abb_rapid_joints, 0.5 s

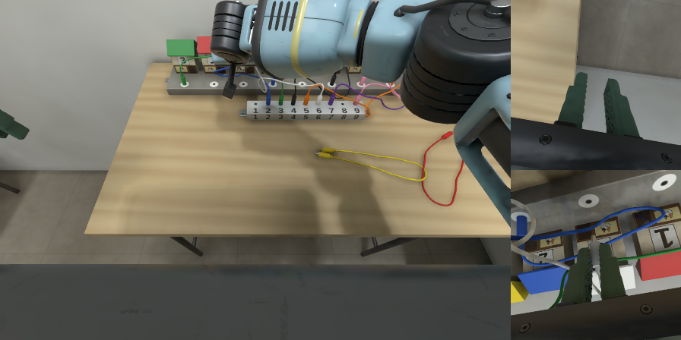R joints 129 -3 -109 60 59 -60 78, 732 35 98, 70 -1 -72, 1 100 -1, 10. L joints 142 78 -93 119 98 -97 37, 435 391 183, 8 0 -100, 8 100 0, 20. Torso joints 303. Base. Head 0 60. Camera 212 0 446, 50 0 -87, 0 -100 0
T_ROB_R: MoveAbsJ [128.7,-2.8,-109.4,59.9,59.5,-59.7,78.4], vmax, fine, tool0;
T_ROB_R: g_MoveTo 9.8;
T_ROB_L: MoveAbsJ [141.9,77.9,-93.0,119.0,97.7,-97.4,36.8], vmax, fine, tool0;
T_ROB_L: g_MoveTo 19.8;
Set_torso [302.6];
Set_base [0.0,0.0,0.0];
Set_head [0.1,60.3];

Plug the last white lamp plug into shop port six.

T_ROB_R: MoveAbsJ [126.7,-3.3,-110.0,58.5,57.4,-58.4,79.2], vmax, fine, tool0;
T_ROB_R: g_MoveTo 0.0;
Set_base [0.0,-0.1,0.0];
Set_head [-0.1,60.2];
